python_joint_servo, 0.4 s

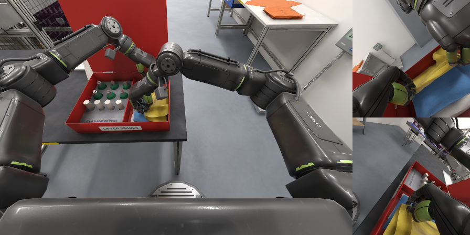R joints 81 12 -77 96 87 -65 -8, 397 121 86, -1 0 -100, 1 100 0, 0, tips 16 44 123, 23 55 125, 4 53 125, -13 49 121, -28 51 109. L joints 88 31 -82 63 117 -75 -61, 569 121 86, 0 0 -100, 0 100 0, 0, tips 15 -43 122, 20 -56 125, 4 -52 123, -13 -50 122, -28 -52 110. Torso joints 361. Base. Head 0 55. Camera 96 1 468, 57 0 -82, 0 -100 0
right.servo_j([1.413, 0.210, -1.340, 1.679, 1.518, -1.142, -0.132])
right.gripper.move(0.000)
right.move_thumb(0.016, 0.044, 0.123)
right.move_index(0.023, 0.055, 0.125)
right.move_middle(0.004, 0.053, 0.125)
right.move_ring(-0.013, 0.049, 0.121)
right.move_little(-0.028, 0.051, 0.109)
left.servo_j([1.530, 0.533, -1.437, 1.099, 2.045, -1.315, -1.066])
left.gripper.move(0.000)
left.move_thumb(0.015, -0.043, 0.122)
left.move_index(0.020, -0.056, 0.125)
left.move_middle(0.004, -0.052, 0.123)
left.move_ring(-0.013, -0.050, 0.122)
left.move_little(-0.028, -0.052, 0.110)
torso.move(0.361)
base.move(0.000, 0.000, 0.000)
head.move(0.000, 0.962)

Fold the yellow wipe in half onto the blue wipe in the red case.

right.servo_j([1.397, 0.151, -1.361, 1.626, 1.486, -1.119, -0.127])
right.move_thumb(0.018, 0.066, 0.111)
right.move_index(0.020, 0.040, 0.118)
right.move_middle(0.005, 0.047, 0.121)
left.servo_j([1.504, 0.565, -1.426, 1.089, 2.042, -1.326, -1.113])
left.move_thumb(0.019, -0.066, 0.111)
left.move_index(0.020, -0.040, 0.118)
left.move_middle(0.005, -0.048, 0.121)
left.move_ring(-0.013, -0.051, 0.122)
head.move(0.002, 0.960)
